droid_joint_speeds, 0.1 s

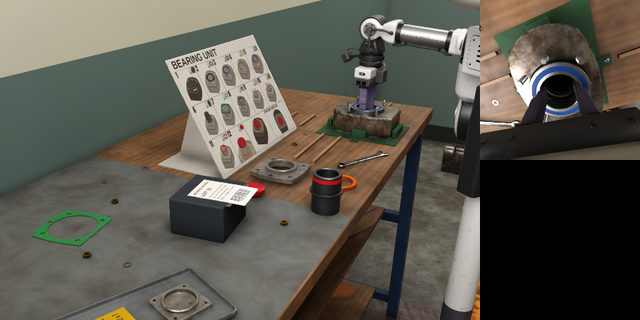R joints 64 98 -85 93 -81 94 2, 757 -159 923, 1 0 -100, 45 -89 0, 43. Torso joints 578. Base. Camera -386 851 1360, 82 -43 -38, -46 -89 0

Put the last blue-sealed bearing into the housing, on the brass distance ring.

[0.01, -0.03, -0.04, 0.03, -0.04, -0.04, 0.01, 0.46, -0.001, 0.000, 0.000, 0.00]
